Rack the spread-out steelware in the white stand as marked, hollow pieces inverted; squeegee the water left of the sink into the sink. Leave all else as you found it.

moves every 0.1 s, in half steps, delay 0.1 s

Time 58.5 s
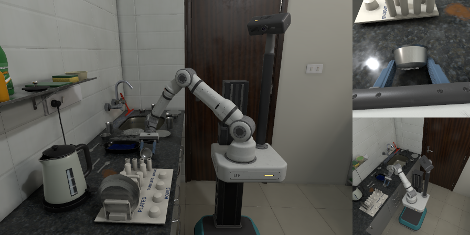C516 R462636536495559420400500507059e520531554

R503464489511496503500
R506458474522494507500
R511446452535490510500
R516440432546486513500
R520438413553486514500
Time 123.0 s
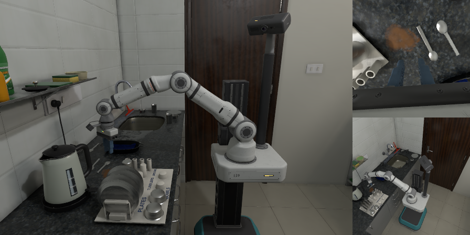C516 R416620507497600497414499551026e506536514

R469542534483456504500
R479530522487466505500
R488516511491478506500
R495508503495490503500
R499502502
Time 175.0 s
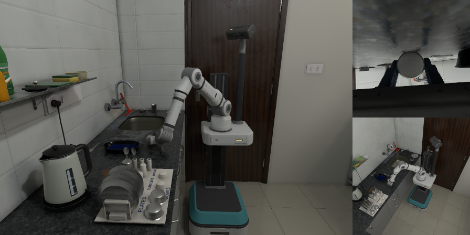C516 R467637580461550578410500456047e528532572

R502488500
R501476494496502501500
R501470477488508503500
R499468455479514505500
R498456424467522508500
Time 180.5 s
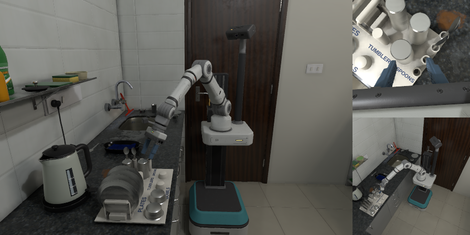C516 R469615495461588474437495577057e542518576

R493492640523486486500
R492496644524488488500
R492498644524488488500
R494500644522488488500
R492500644520488489500
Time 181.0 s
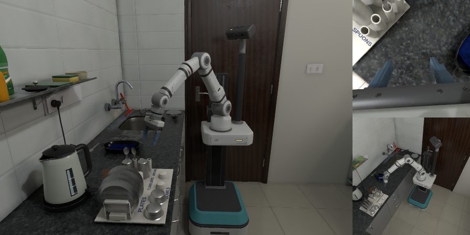C516 R467613532474596489427488567072e543509593

R491502642520490489500
R491502642520490489500
R491504642520490489500
R490504644518490491500
R490504644518490491500
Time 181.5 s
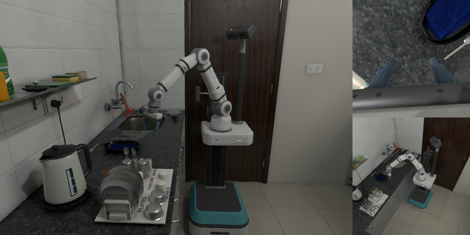C516 R465614569484599503419485557072e543505607

R489504643518492491500
R489504643518492491500
R492506644518492491500
R492504644518490491500
R490504644517490492500
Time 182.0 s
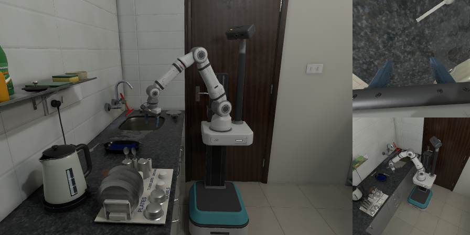C516 R463615607491598517414484548072e541503618

R489504643517492492500
R489506643517492492500
R489506643518492491500
R490506644518492491500
R488504645517490492500
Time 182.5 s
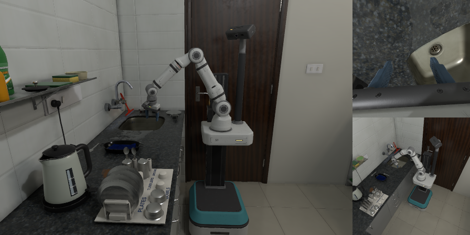C516 R461616644497595530409485538072e536505629

R488504643517490492500
R489506643517492492500
R489504643517492492500
R490504644517490492500
R490504644518490491500
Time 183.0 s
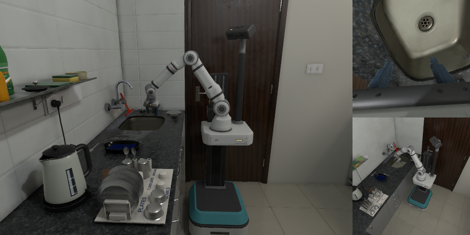C516 R458617682501591542405488529072e530510642

R488504643518492491500
R488504643517492494500
R488504645517490494500
R490502644518490491500
R488502643518490491500
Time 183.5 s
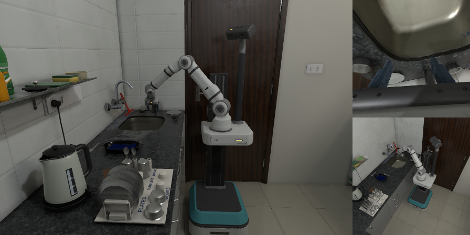C516 R455618720504584555402492519072e523519658

R488502643518490491500
R489502643518490491500
R489500630517490492500
R490500612515492494500
R494500584513494495500
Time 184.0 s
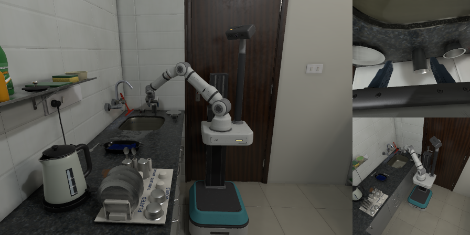C516 R452618755505574567401498510072e518532673

R495500555
R495498530506496499500
hold
hold
hold
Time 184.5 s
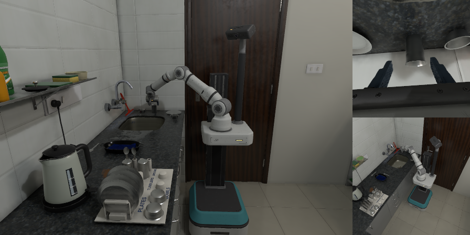C516 R451618765505571571400500507072e517536676

R493510514
R489524531
R490544550
R492554560
R497552554
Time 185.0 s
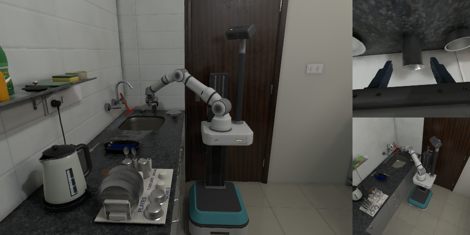C516 R450625773505571571400500507072e514547683

R503544545
R503528528500500502500
R500516516
R500506508
hold
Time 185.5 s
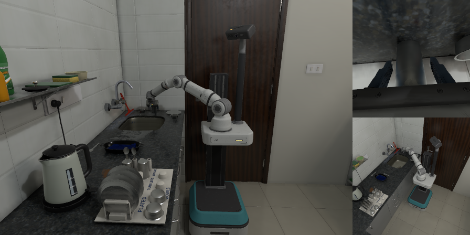C516 R449634782505571571400499507072e513555687

hold
R500498498500500500475
hold
hold
hold
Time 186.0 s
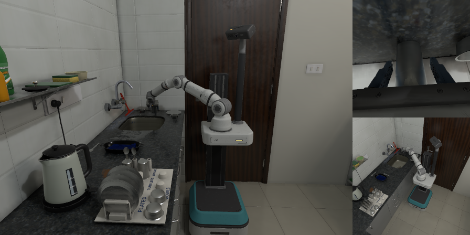C516 R450634782504571571400499507062e513555687

hold
hold
hold
hold
R500490498
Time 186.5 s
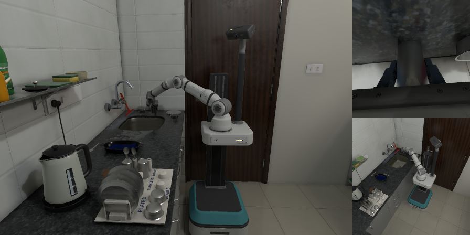C516 R450634782504571571400499507050e513555687

R501480494
R504480472494500499500
R507490445487498499500
R510496413481498498500
R513500386477498497500
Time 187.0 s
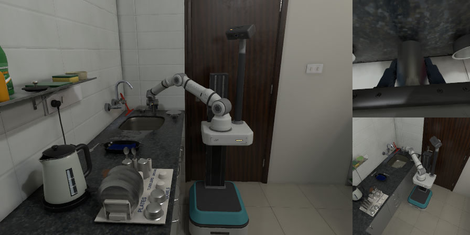C516 R451631774504575566400500506050e515545683

R516500371475496498500
R519500366473496498500
R518500364473496498500
R516502362473496498500
R516500364473498498500
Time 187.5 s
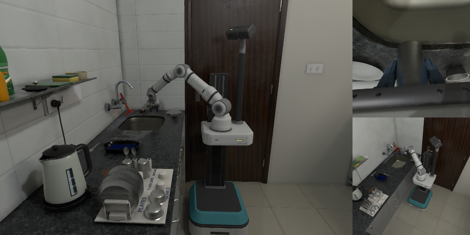C516 R455631740503588548400502502050e520528669

R518498364472498496500
R518498362472496496500
R516500362473496498500
R516498364475498498500
R516498364475498498500
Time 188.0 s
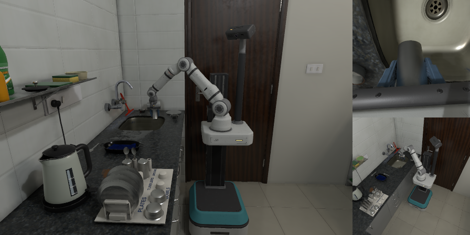C516 R460631704504596526400504498050e525517656

R516498362473496498500
R516498362473496498500
R516498364473496498500
R516500364473496498500
R516500362471496499500
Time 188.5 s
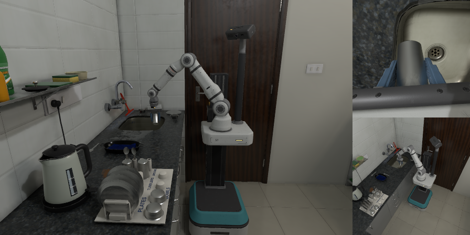C516 R465631667505600504400505494050e529511644

R516500362470496497500
R516500362470496497500
R516500362471496499500
R518502362469496499500
R518504362468496497500
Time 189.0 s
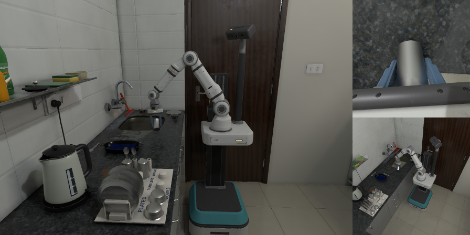C516 R469631631507598479401505489050e531508635

R516506362467496498500
R516508362464496496500
R515510369462496497500
R515514375460494497500
R512514396465496498500
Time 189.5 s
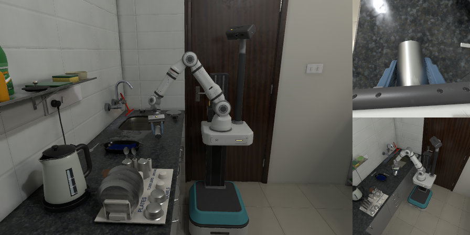C516 R474633596511586451401503484050e526511626

R510514421469496499500
R505516452479498499500
R502516475487500499500
R500514490
R500510498
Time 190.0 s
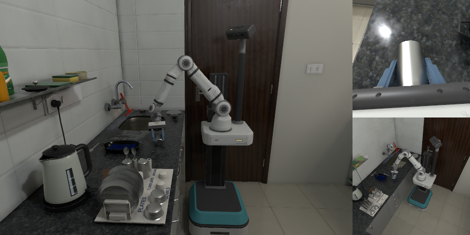C516 R476637580513575435402501481050e520516623

hold
R500502500
hold
hold
R500500500500498500513
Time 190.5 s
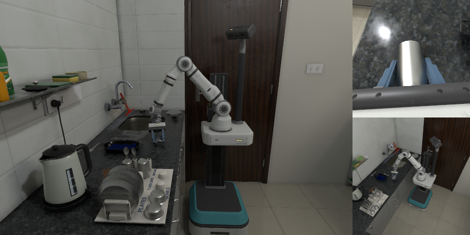C516 R476638580513575435402501481050e520517623

hold
hold
hold
R500500500502500501500
R500500500509500502500
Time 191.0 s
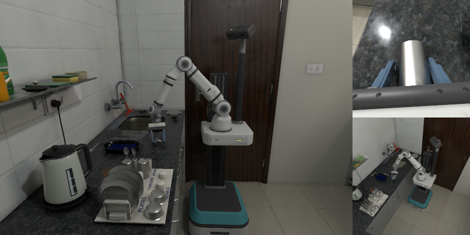C516 R476638580513575435402500480063e520517623

R500500498517500504500
R501502498532500506500
R501502498546500509500
R501502498552500510500
R500502498554500511500
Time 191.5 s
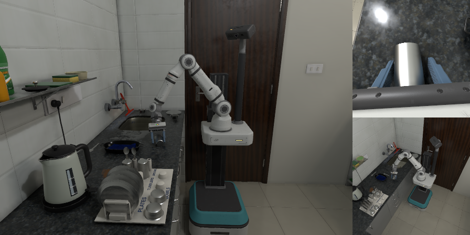C516 R476639580509590458402500480063e527512615

R498500499554500511500
R500498498552500510500
R500500500552500510500
R500500500554500511500
R498500500556500511500
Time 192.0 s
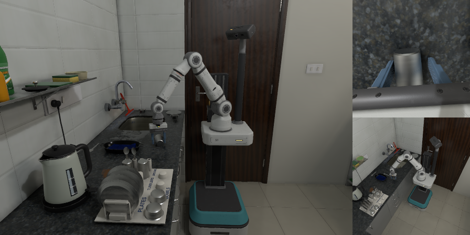C516 R476639580499600505402500480063e533511602

R498498500559500512500
R498496500559500512500
R500494498559500512500
R500496498559502512500
R500496498559500512500
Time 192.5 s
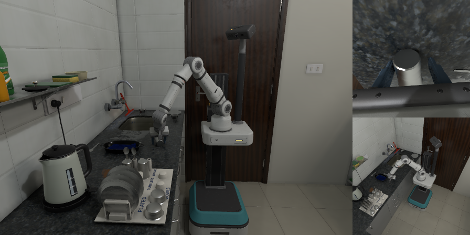C516 R476638579489583555402500480063e530522583

R500496498554500511500
R500494498547500509500
R500496500534500506500
R502498500522500505480
hold
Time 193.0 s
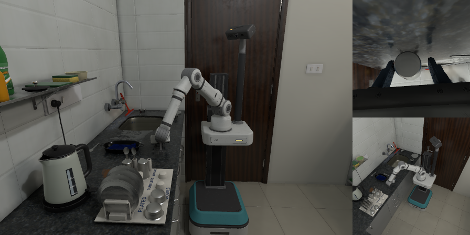C516 R476637579483552584402500480063e527535571

hold
hold
hold
hold
hold
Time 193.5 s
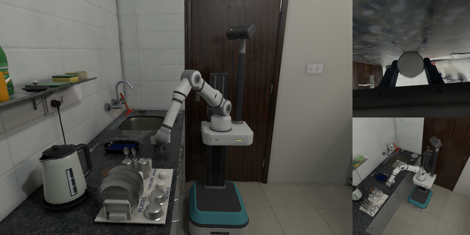C516 R476637579483550585402499480047e527535570

hold
R500486500
R499474494498500500500
R498472474490502500500
R495472448480506503500
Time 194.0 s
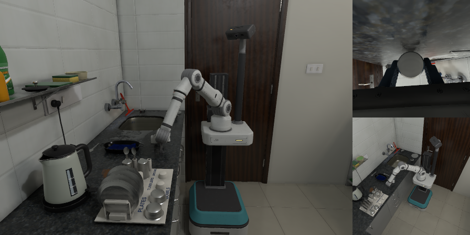C516 R476634578483551584402499480047e529532571

R490466418470510503500
R488458394460512504500
R488450382456512505500
R489444379458512504500
R487440380458512504500
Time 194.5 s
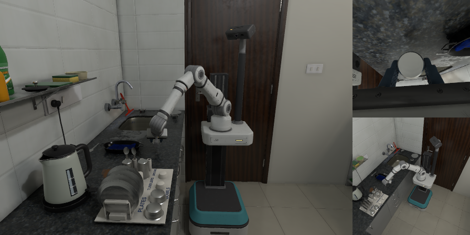C516 R474623552488575565401491491047e533528572

R487440380458512506500
R487440378458512506500
R487440378458512504500
R487440378456512505500
R486442376456512505500
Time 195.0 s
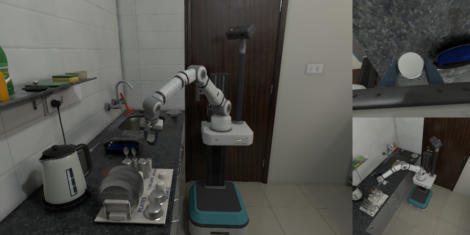C516 R471607520490594534401487507047e534530569

R486448374454512505500
R485456370452514506500
R486468367446516507500
R486480367444516507500
R484504376442516506500
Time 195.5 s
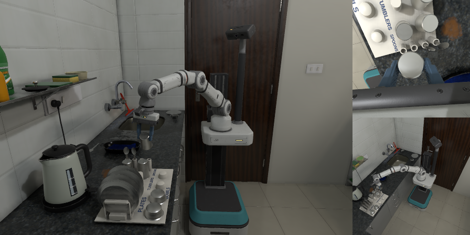C516 R467595485487599492404489525047e533538563

R486528390442516506500
R490544416450514506500
R494546442462512505500
R496538466474508504500
R496526483484504502500
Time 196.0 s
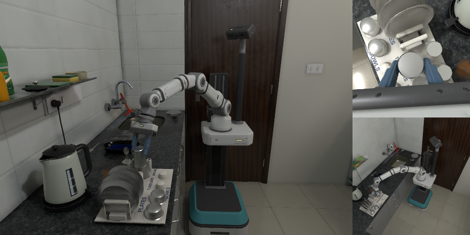C516 R465603462479586454408499539047e533538562

R499512494
R500506500
hold
hold
R500506502
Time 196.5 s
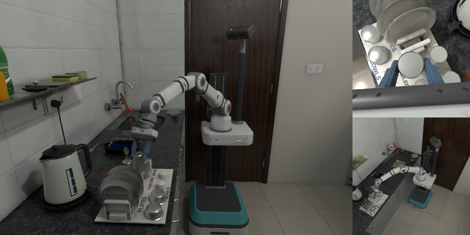C516 R464606461478584450408500540047e533538562

R502514500
R502530500
R500544500
R500554502
R500554502
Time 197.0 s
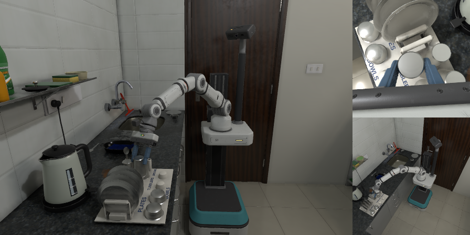C516 R465613461478584450408500540047e532540561

R500548500
R500538500
R500524500
R500514502
R500506500
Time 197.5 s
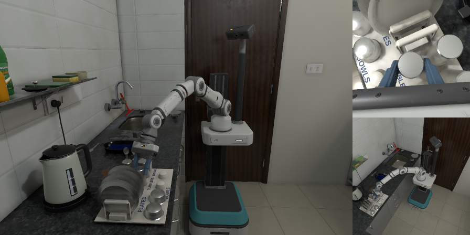C516 R465624461478584450408500540047e531544560

hold
hold
R500500500498500500510
hold
R500500500500500500500
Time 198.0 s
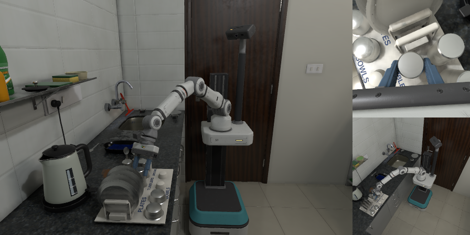C516 R465624461478583449408500540047e531543560

hold
hold
hold
R501494504
R505484511
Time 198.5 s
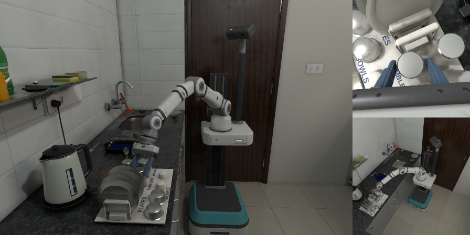C516 R465624461478584450408500540057e531543560

R508468523
R512454534504500499500
R514442550507500496500
R513438571515500494500
R513440596520500491529
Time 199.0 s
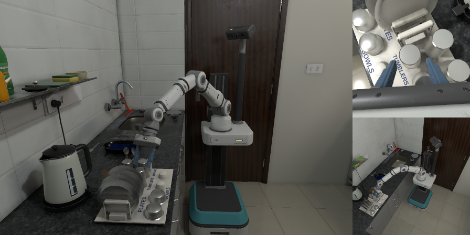C516 R468613470479586453408500540057e535531567

R515446614522500490500
R516454626522500490500
R516462632522500490500
R516472634522500488500
R517478636522500488500
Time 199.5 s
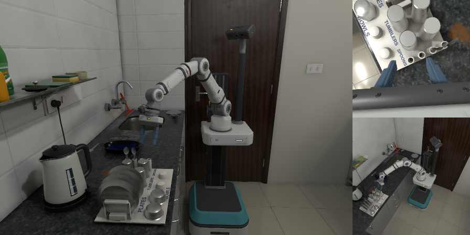C516 R471601502487594470408500540057e541514584

R517484636520500491500
R517488638521500493500
R517492638520500491500
R517494638518500491500
R517498638518500491500
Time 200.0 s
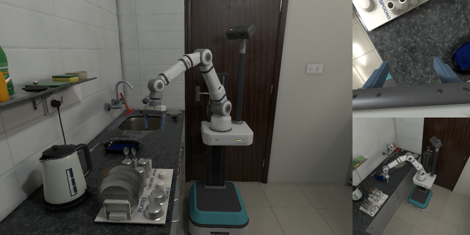C516 R476597538494599487409500540086e548504600

R517500638519500493500
R517502636517500494500
R517504636517500492500
R515506638517500492500
R515508638517500492500
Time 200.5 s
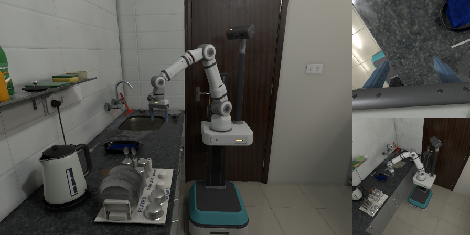C516 R480597574501600501409500540086e555498613

R517510638519500493500
R517512636519500493500
R515514636517500494500
R515516636517500492500
R515516638517500492500
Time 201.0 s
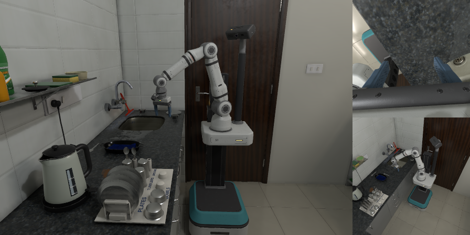C516 R485601610507599516409500541086e558496622

R517518636519500493500
R517520636519500493500
R515522636519500493500
R515524636518500491500
R514524634518500491500
